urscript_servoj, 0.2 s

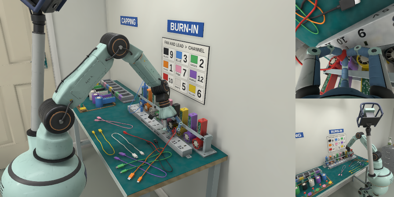R joints -6 31 99 -36 42 6, 513 -43 54, 10 -37 -92, 89 45 -9, 14, tips 0 -16 132, 12 7 130, -13 8 132. Torso joints 208. Base. Camera -131 -939 683, 45 81 -37, 87 -49 -1
servoj([-0.0996, 0.5475, 1.7196, -0.6348, 0.7363, 0.0985])
rq_move(230)
set_thumb([0.000, -0.016, 0.132])
set_index([0.012, 0.007, 0.130])
set_middle([-0.013, 0.008, 0.132])
set_torso([0.208])
set_base([0.000, 0.000, 0.0000])

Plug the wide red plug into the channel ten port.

servoj([-0.1024, 0.5242, 1.7756, -0.7176, 0.6779, 0.2060])
rq_move(255)
set_thumb([0.000, -0.013, 0.130])
set_middle([-0.009, 0.004, 0.129])
set_base([0.000, 0.000, 0.0002])
